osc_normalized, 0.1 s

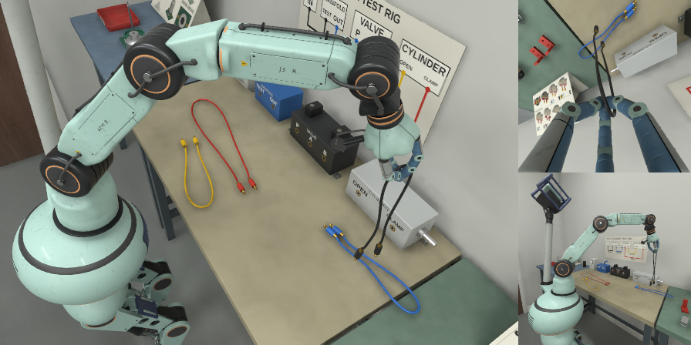R 544 -390 368, 38 -16 -91, 81 54 24, 0, tips 0 -6 146, 6 4 147, -5 4 147. Base. Camera 62 -747 924, 31 61 -73, 90 -43 2

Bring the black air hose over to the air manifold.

[0.000, 0.000, 0.000, 0.000, 0.000, 0.000, 0.99, 0.000, 0.000, 0.000, 0.000, 0.000, 0.000, 0.000, 0.000, 0.000, 0.000, 0.000, 0.000]
